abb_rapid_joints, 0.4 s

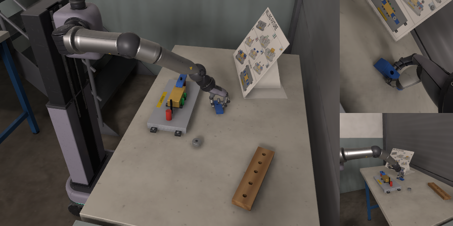R joints 100 15 41 63 -81 -22 37, 657 -59 893, 0 0 -100, 96 29 0, 25, tips 13 19 104, 20 56 106, 5 56 105, -8 34 54. Torso joints 824. Base. Camera 749 -1165 1700, -21 76 -61, 97 24 -4
MoveAbsJ [99.8,15.3,40.9,63.3,-81.5,-21.7,37.2], vmax, fine, tool0;
g_MoveTo 24.9;
Set_thumb [12.6,18.8,104.3];
Set_index [19.9,56.2,105.7];
Set_middle [5.2,56.5,105.4];
Set_ring [-8.3,33.9,53.8];
Set_torso [824.5];
Set_base [0.0,0.0,0.0];

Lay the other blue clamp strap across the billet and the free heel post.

MoveAbsJ [104.8,16.8,40.4,67.7,-81.0,-23.4,38.3], vmax, fine, tool0;
g_MoveTo 9.9;
Set_thumb [14.6,42.2,97.5];
Set_index [18.1,43.3,101.6];
Set_middle [4.5,46.1,101.6];
Set_ring [-8.3,34.0,51.1];
Set_base [0.1,0.1,0.0];
